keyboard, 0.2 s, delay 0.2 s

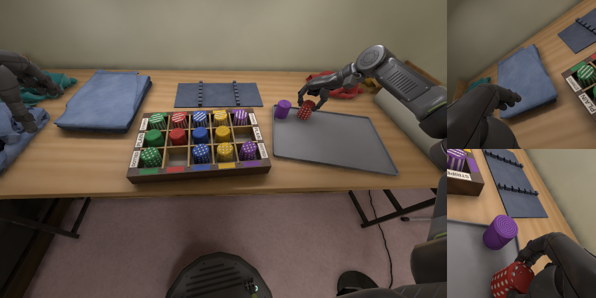R 344 402 533, 0 100 0, -72 0 69, 35, tips 15 21 124, 24 72 125, 7 71 125, -10 41 62, -22 40 56. L -361 229 277, 0 100 0, 19 0 -98, 96, tips 15 12 123, 21 -106 124, 4 -106 125, -13 -107 122, -28 -104 102. Base. Head -11 43. Camera 466, 3 79 61, 100 -3 0

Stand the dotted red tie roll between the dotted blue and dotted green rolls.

R> a24 r28 s13 x3
